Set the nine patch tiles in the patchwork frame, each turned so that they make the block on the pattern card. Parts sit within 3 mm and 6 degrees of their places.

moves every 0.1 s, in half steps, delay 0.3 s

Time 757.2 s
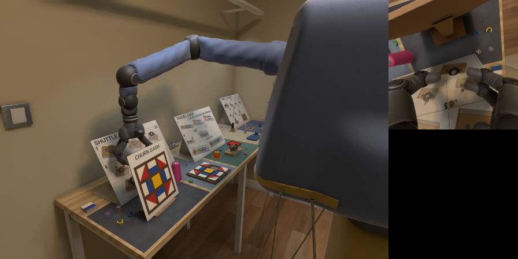C517 R425605470504600499422502438050t500463660i515535661m485535662e488482542

R407532418502492503500e441528381
R404540428502490503500
R404548448502488503500
R410558471501484504500
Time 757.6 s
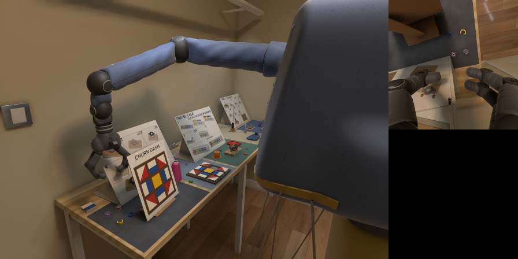C517 R403611447504600501425503434050t500463660i515535661m485535662e474488516

R432560507499482506500
R462560532499482506500
R486550544499484506500e501530512
R503542540498490504500e504520525
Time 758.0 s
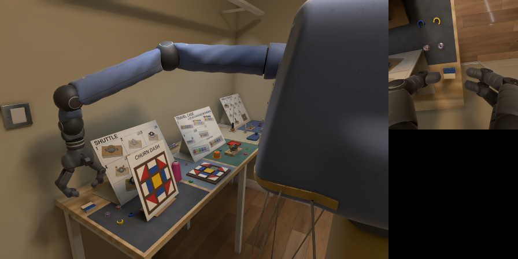C517 R385622439503600501432503427050t500463660i515535661m485535662e467498495

R506530528498494504500
R506522511
R502510503
hold
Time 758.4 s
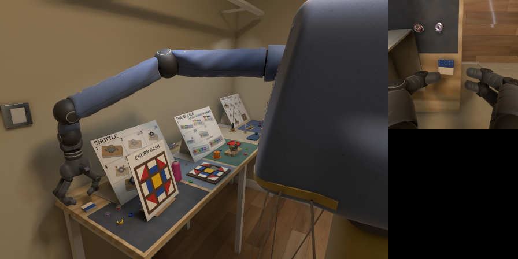C517 R382634448501600500440500420050t500463660i515535661m485535662e468502499

hold
hold
R503498500
hold
